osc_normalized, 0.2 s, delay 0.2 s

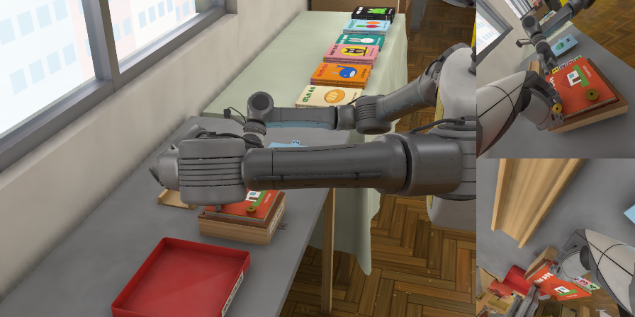R 625 -137 69, 0 100 -4, 0 -4 -100, 0, tips 18 46 133, 18 58 135, 7 49 68, -11 47 60. L 603 18 87, -1 0 -100, -18 98 0, 19, tips 16 -32 134, 26 -67 135, 7 -68 135, -11 -47 60. Base. Camera 139 1069 816, 32 -82 -47, -94 -34 -5

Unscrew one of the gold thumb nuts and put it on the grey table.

[0.000, 0.000, 0.000, 0.000, 0.000, 0.000, 1.00, 0.000, -0.006, 0.000, 0.000, 0.000, 0.000, 0.000, 0.000, 0.000, 0.000, 0.000, 0.000, 0.001, -0.004, -0.001, 0.002, 0.004, -0.234, 0.35, -0.001, 0.013, 0.000, -0.006, -0.017, 0.000, 0.000, -0.015, -0.001, 0.000, 0.007, 0.031, 0.000, 0.000, 0.000]
